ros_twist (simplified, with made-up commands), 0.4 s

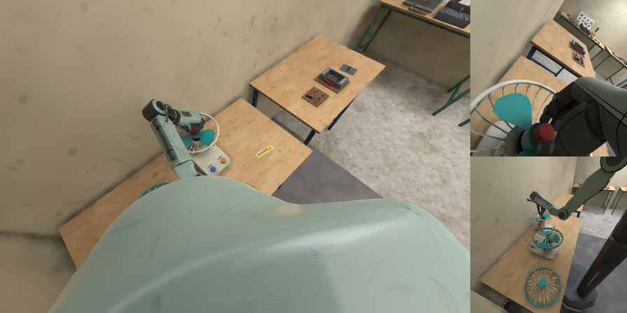R 675 -52 231, 0 0 -100, 20 -98 0, 25, tips 21 34 149, 31 78 150, 8 78 150, -13 52 68. Base. Camera 89 -25 975, 42 -19 -89, -40 -92 0

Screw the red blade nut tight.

twist: {linear: {x: 0.001, y: -0.001, z: 0.000}, angular: {x: 0.00, y: 0.00, z: 0.58}}
gripper: {position: 0.030}
thumb: {thumb_x: 0.001, thumb_y: -0.009, thumb_z: 0.001}
index: {index_x: 0.000, index_y: 0.009, index_z: 0.000}
middle: {middle_x: 0.000, middle_y: 0.008, middle_z: 0.000}
ring: {ring_x: 0.000, ring_y: 0.000, ring_z: 0.000}
cmd_vel: {linear: {x: 0.000, y: 0.000}, angular: {z: 0.000}}
